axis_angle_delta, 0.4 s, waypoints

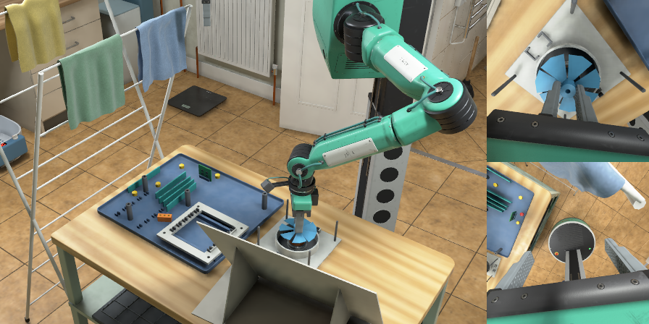R 500 -39 1297, 0 0 -100, 0 -100 0, 110. L 272 550 934, 0 0 -100, -7 -100 0, 23. Base. Camera 503 1781 2018, -5 -82 -58, -100 6 1

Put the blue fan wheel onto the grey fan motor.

right position: 0.0 0.0 0.0; rotation: 0.72 -0.70 0.01 0.1
left position: 0.0 0.0 -1.0; gripper: 1.4
base: 0.0 0.0 0.0
